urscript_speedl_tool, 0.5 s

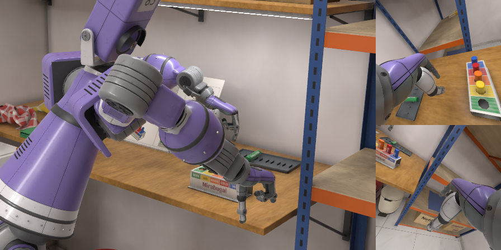R 181 583 1378, 19 97 16, 75 -25 62, 61, tips 15 -5 125, 15 98 125, 6 44 74, -10 40 66. L 138 567 1901, 11 98 -16, -98 14 15, 15, tips 15 -26 125, 15 -68 126, 6 -44 74, -10 -40 66. Base. Camera 1561, 1 27 96, 100 -2 0

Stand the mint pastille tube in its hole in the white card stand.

speedl(in_tool([0.000, 0.000, 0.000, 0.00, 0.00, 0.00]), a=5) # right
rq_move(93) # right
set_thumb([0.000, 0.000, 0.000]) # right
set_index([0.000, 0.000, 0.000]) # right
set_middle([0.000, 0.000, 0.000]) # right
set_ring([0.000, 0.000, 0.000]) # right
speedl(in_tool([-0.177, -0.053, 0.037, 0.01, -1.00, 0.50]), a=5) # left
rq_move(216) # left
set_thumb([0.000, 0.000, 0.000]) # left
set_index([0.000, 0.000, 0.000]) # left
set_middle([0.000, 0.000, 0.000]) # left
set_ring([0.000, 0.000, 0.000]) # left
set_base([0.000, 0.000, 0.000])
